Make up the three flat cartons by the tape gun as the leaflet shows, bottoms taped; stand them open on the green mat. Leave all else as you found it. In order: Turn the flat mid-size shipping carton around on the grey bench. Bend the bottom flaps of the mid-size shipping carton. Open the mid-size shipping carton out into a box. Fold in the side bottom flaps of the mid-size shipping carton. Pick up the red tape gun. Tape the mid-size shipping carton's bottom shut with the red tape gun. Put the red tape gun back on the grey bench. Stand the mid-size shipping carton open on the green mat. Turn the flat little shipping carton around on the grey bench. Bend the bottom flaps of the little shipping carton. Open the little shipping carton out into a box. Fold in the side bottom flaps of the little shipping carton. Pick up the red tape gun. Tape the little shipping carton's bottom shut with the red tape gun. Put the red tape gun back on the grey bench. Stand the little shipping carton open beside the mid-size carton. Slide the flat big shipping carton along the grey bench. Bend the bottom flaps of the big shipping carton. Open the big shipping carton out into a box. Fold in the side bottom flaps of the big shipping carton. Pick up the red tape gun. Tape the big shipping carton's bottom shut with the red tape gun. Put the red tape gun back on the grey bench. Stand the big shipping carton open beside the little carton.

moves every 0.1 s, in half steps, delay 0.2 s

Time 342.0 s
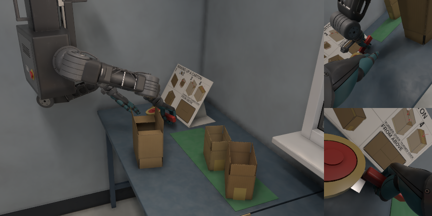C524 R508704656510598482589500545000t516546620i522554624m505550622r488552620e482616571 L440688648488599499401488490030t555396575i526357597m505346602r483355597e336664655

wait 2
Rm500497499
R498500499
Rt504521490
R500500500
Ri499492496m501491493r502488493
Rm501488492
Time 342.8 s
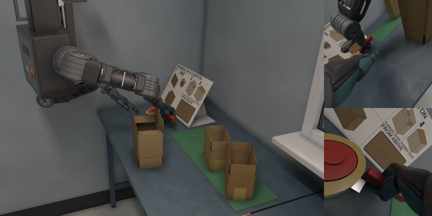C524 R508704656510598482589500545000t516546620i521554624m504549622r488552620e482616571 L440688648488599499401488490030t555396575i526357597m505346602r483355597e336664655

Ri499491496m502489492r501490494
Rt503520489i499488495m502489491r500494497
Ri499487494m500490490r499497499
Rm500490490
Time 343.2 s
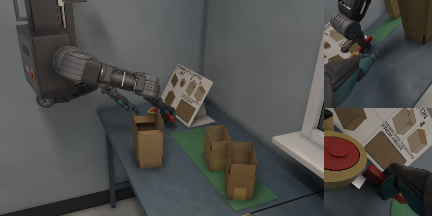C524 R508705656509598482589500545000t517548620i522556625m505541617r490545615e482616571 L440688648488599499401488490030t555396575i526357597m505346602r483355597e336664655

Rm499490490
Rt503517491i498491496m498491490r500497498
Rm499492491
Rm499494494
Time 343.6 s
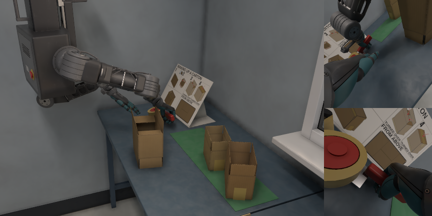C524 R508705656510598482589500545000t517550619i522556624m505534609r489543615e482616571 L440688648488599499401488490030t555396575i526357597m505346602r483355597e336664655

Rm499494494r501498498
R500500500r501496497
Rr501494496
Rt496477505i499487494m501498495r501494494
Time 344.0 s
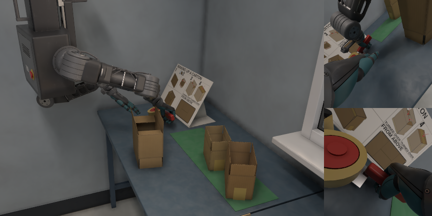C524 R508705656510598482589500545000t517551619i522558625m504533608r490540612e482616571 L440688648488599499401488490030t555396575i526357597m505346602r483355597e336664655

Rt496474506m501494491r501490491
Rt496474505i499487494r501491491
Rt494473502i499488493m501496492r501492490
Rt493474500i499491494m501497494r501492490
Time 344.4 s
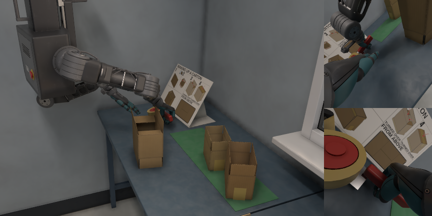C524 R508705656510598482589500545000t517534624i521548620m505528602r491531604e482616571 L440688648488599499401488490030t555396575i526357597m505346602r483355597e336664655

Rt494480499i499494495m501499495r501493489
Rt497490499i499496496m500500495r501494489
Rt499492499i500497496r501495490
Ri500498496m500501496r501497492
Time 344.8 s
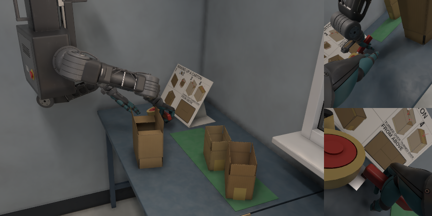C524 R508705656510598482589499545010t510506624i520537613m506525594r492522592e482616571 L440688648488599499401488490030t555396575i526357597m505346602r483355597e336664655

Rt502497500i500498496m500501496r501500496
Ri500498496m500501496
Rt503502501i499498496m500501496r500501499
Rt500504500i499498496m500501495r500500498
Rt498503500i500499496m500500495r500500498
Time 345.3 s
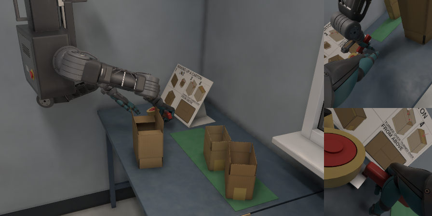C524 R508705656510598482589499545015t511500624i519533607m505527588r493520585e482616571 L440688648488599499401488490030t555396575i526357597m505346602r483355597e336664655

Ri500499496m500500494
R499498502t498501500i500499496m500500494r501500498
Ri500499496m500500495
Ri500499496m500501496
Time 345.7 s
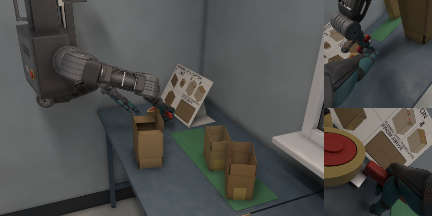C524 R508705656510598482589499545011t510503624i519531601m506527583r493520583e482616571 L440688648488599499401488490030t555396575i526357597m505346602r483355597e336664655

R500498500i500499496m500502497r500501499
Ri500499496m500503498r500501498
Ri500501497m500503498r498504501
Ri500500496m500502497r497503499
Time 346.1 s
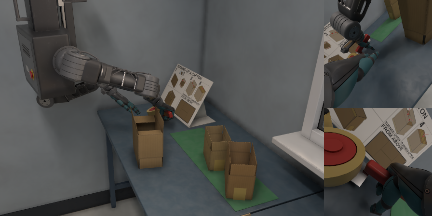C524 R508704656510598482589500545010t509504624i519530596m506529578r494520581e482616571 L440688648488599499401488490030t555396575i526357597m505346602r483355597e336664655

Ri500500496m500502496r497504500
Ri500499495m500501495r498502498
Ri500499495m499501495r500501496
Ri499499494m499501494r501500494
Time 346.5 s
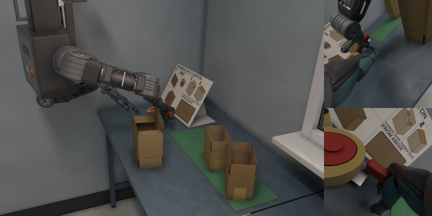C524 R508704656510598482589500545012t509504624i519530591m506531576r491524580e482616571 L440688648488599499401488490030t555396575i526357597m505346602r483355597e336664655

Ri499499495m500501494r501500495
Ri499500495r501501495
hold
hold
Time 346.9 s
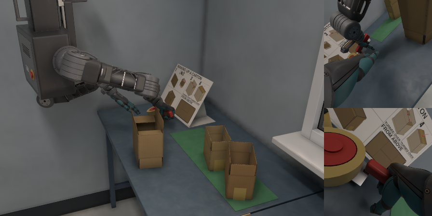C524 R508704656510598482589500545012t509504624i518529584m505532572r491526574e482616571 L440688648488599499401488490030t555396575i526357597m505346602r483355597e336664655

Rt510510500i501502497m500503498r499502497
Rt511524501i502502498r499502497
Rt510526500
Rt508529495
Rt508531489i501500499
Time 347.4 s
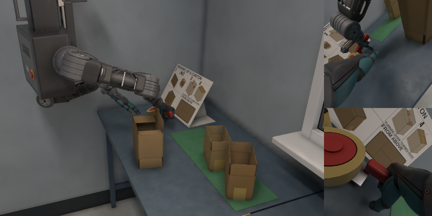C524 R508704656510598482589500545003t517515625i519532580m505533572r491528570e482616571 L440688648488599499401488490030t555396575i526357597m505346602r483355597e336664655

Rt507530486i501500499
Rt504528482i501500499
Rt503526480i500499499
Rt503524479
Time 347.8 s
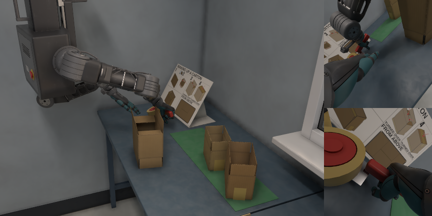C524 R508704656509598482589500545000t526546618i521535579m505533572r491529570e482616571 L440688648488599499401488490030t555396575i526357597m505346602r483355597e336664655

Rt502522479m500502498
Rt502520483
Rt506518485
Rt510515492i498499492m500502496r500502496
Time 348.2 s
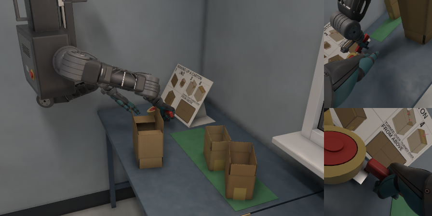C524 R508704656509598482589500545000t525558607i522538577m505534571r491529570e482616571 L440688648488599499401488490030t555396575i526357597m505346602r483355597e336664655

Rt509519486i498498492r501501494
Rt506518486i497498492
Rt502512490i497499492r500499497
Rt499507495r500499497
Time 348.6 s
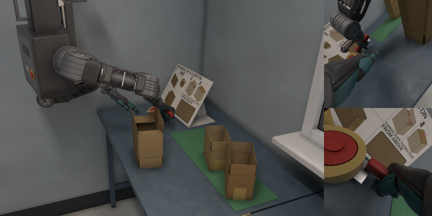C524 R508704656509598482589500545000t534563605i521538575m505535569r491531568e482616570 L440688648488599499401488490030t555396575i526357597m505346602r483355597e336664655

Rt496505498i498499492
Rt493504499
hold
hold
